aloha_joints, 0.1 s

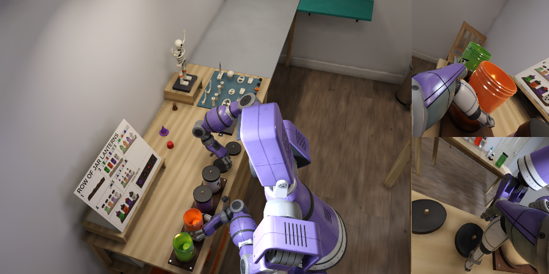R joints 72 72 -87 77 107 -87 -151, 287 -443 55, 0 0 -100, -86 50 0, 96, tips 15 -12 123, 21 104 125, 4 106 126, -13 107 122. L joints 33 -3 -80 77 122 99 -2, 393 -77 62, 89 -25 -38, -26 -96 0, 87, tips 15 4 124, 21 -97 125, 4 -99 125, -12 -98 121. Torso joints 480. Base. Camera 190 639 1552, 10 -63 -77, -99 -8 -6
[0.578, -0.058, -1.402, 1.337, 2.131, 1.729, -0.043, 0.91, 0.015, 0.004, 0.124, 0.021, -0.097, 0.125, 0.004, -0.099, 0.125, -0.012, -0.098, 0.121, 1.256, 1.255, -1.511, 1.344, 1.859, -1.522, -2.629, 1.00, 0.015, -0.012, 0.123, 0.021, 0.104, 0.125, 0.004, 0.106, 0.126, -0.013, 0.107, 0.122, 0.480, 0.000, 0.000, 0.000]

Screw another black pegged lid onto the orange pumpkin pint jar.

[0.578, -0.058, -1.402, 1.337, 2.131, 1.729, -0.043, 0.82, 0.015, -0.001, 0.124, 0.021, -0.092, 0.125, 0.004, -0.093, 0.125, -0.012, -0.092, 0.121, 1.224, 1.221, -1.515, 1.297, 1.857, -1.491, -2.653, 1.00, 0.015, -0.007, 0.125, 0.021, 0.101, 0.126, 0.004, 0.103, 0.126, -0.013, 0.104, 0.122, 0.480, 0.000, 0.000, 0.000]
